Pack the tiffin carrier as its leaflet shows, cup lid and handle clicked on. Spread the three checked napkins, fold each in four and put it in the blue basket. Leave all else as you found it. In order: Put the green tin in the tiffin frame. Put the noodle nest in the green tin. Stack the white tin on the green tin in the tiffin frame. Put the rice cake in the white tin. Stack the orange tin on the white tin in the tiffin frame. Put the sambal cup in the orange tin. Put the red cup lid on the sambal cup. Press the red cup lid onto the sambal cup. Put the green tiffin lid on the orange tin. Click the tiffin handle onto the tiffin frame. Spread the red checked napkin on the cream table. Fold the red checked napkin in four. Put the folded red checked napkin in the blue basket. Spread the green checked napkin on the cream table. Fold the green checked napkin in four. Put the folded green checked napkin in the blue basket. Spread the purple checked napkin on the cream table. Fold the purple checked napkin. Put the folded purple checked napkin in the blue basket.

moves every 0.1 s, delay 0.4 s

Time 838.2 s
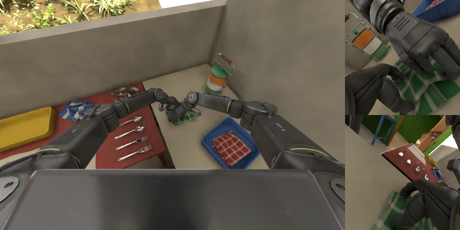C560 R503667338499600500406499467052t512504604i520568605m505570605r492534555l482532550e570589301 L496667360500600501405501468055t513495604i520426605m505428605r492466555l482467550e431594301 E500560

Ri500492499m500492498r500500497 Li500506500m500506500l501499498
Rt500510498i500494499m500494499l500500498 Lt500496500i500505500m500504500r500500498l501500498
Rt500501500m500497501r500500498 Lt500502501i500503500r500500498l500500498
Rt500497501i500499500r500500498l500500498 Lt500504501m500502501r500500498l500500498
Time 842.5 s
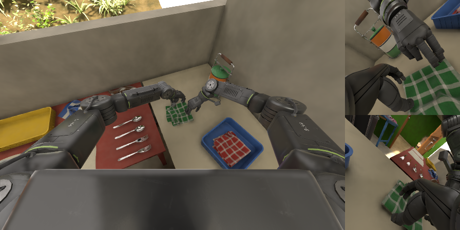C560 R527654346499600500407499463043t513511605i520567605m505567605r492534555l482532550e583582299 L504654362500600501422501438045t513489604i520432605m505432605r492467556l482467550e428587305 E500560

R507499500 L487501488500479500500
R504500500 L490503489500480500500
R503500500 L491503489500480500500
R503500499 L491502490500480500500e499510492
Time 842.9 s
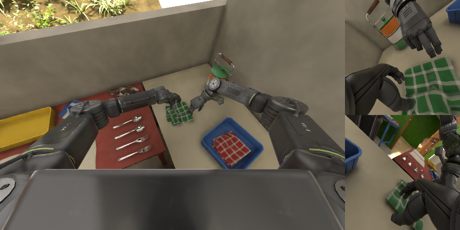C560 R532654347499600499408499461043t513511605i520567605m505567605r492534555l482532550e584581299 L498654358500600501439500421045t513489604i520432605m505432605r492467556l482467550e421591301 E500560

R503500499 L491502490500480500500e500509493
R503499499 L491503489500480500500
R502499500 L491503489500479500500
R502499500 L491503489500479500500
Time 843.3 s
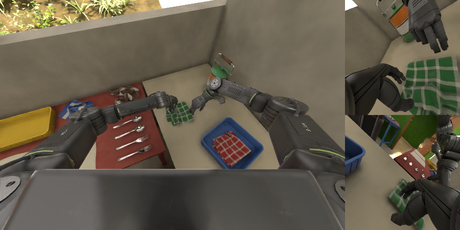C560 R533654347499600499408499461043t513511605i520567605m505567605r492534555l482532550e584581299 L495655355500600500459500409045t513489604i520432605m505432605r492467556l482467550e420595297 E500560

R502500500 L491503489500480500500
R503500499 L491503489500480501500
R503500499 L491503489500480501500
R503500499 L491503489500480501500
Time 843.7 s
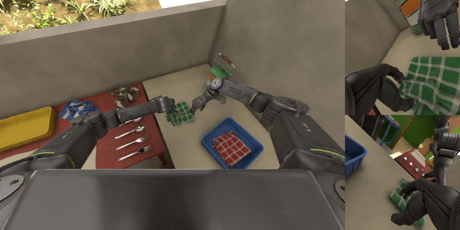C560 R534654347499600499408499461043t513511605i520567605m505567605r492534555l482532550e584581298 L492656351500600500482500402045t513489604i520432605m505432605r492467556l482467550e420599294 E500560

R503500500 L491504490500481500500
L494510491500486500500e507507495
L497516493e507506496
L500515495e505503498
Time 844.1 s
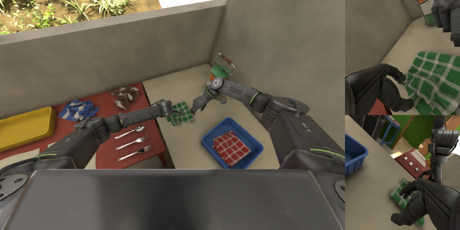C560 R535655348499600499408499461043t513511605i520567605m505567605r492534555l482532550e584581298 L489657348500600500505500400045t513489604i520432605m505432605r492467556l482467550e422602291 E500560

hold
hold
L499500499
hold
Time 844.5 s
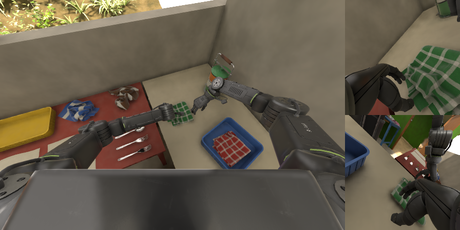C560 R536655348499600499408499461043t513511605i520567605m505567605r492534555l482532550e584582298 L487661346500600500517500401045t513489604i520432605m505432605r492467556l482467550e423605290 E500560

hold
hold
hold
L499500500
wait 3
L500501499
L500502499
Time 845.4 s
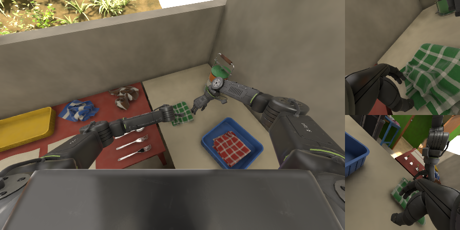C560 R536655348499600499408499461043t513511605i520567605m505567605r492534555l482532550e584582298 L487662346500600500517500401045t513489604i520432605m505432605r492467556l482467550e424605290 E500560

L500505499
L500507499
L500509499
L501509499
L500508500
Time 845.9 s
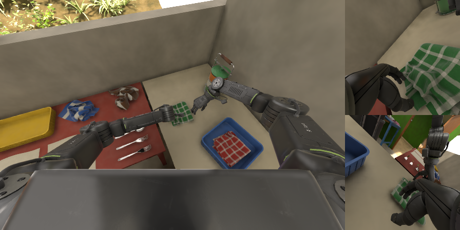C560 R536655348499600499408499461043t513511605i520567605m505567605r492534555l482532550e584582298 L487663346500600500517500401045t513489604i520432605m505432605r492467556l482467550e424605289 E500560

L501506499
hold
L500501499
hold
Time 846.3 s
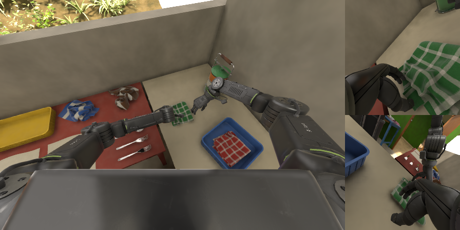C560 R536655348499600499408499461043t513511605i520567605m505567605r492534555l482532550e584582298 L488666346500600500517500401045t513489604i520432605m505432605r492467556l482467550e425606289 E500560

hold
L499500499
L499501499
L499502499
